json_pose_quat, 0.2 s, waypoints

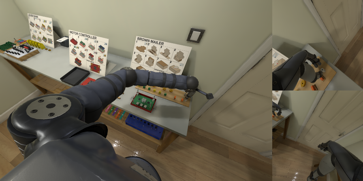R 357 -452 331, 0 0 -100, 100 0 0, 96, tips 15 -12 123, 21 106 124, 4 106 125, -13 107 122, -28 104 102. L 652 29 55, 0 0 -100, -99 13 0, 17, tips 15 -31 124, 24 -63 125, 6 -63 125, -10 -40 66, -21 -39 60. Base. Head 38 50. Camera 110 47 622, 50 40 -77, 62 -78 0
{"right": {"position": [0.357, -0.452, 0.331], "rotation": [0.000, -0.707, -0.707, 0.000], "gripper": 0.096, "thumb": [0.015, -0.012, 0.123], "index": [0.021, 0.106, 0.124], "middle": [0.004, 0.106, 0.125], "ring": [-0.013, 0.107, 0.122], "little": [-0.028, 0.104, 0.102]}, "left": {"position": [0.652, 0.029, 0.055], "rotation": [0.000, -0.660, 0.751, 0.001], "gripper": 0.017, "thumb": [0.015, -0.031, 0.124], "index": [0.024, -0.063, 0.125], "middle": [0.006, -0.063, 0.125], "ring": [-0.010, -0.040, 0.066], "little": [-0.021, -0.039, 0.060]}, "base": [0.000, 0.000, 0.000], "head": [0.670, 0.880]}

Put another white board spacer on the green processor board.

{"left": {"position": [0.651, 0.030, 0.048]}, "head": [0.667, 0.880]}
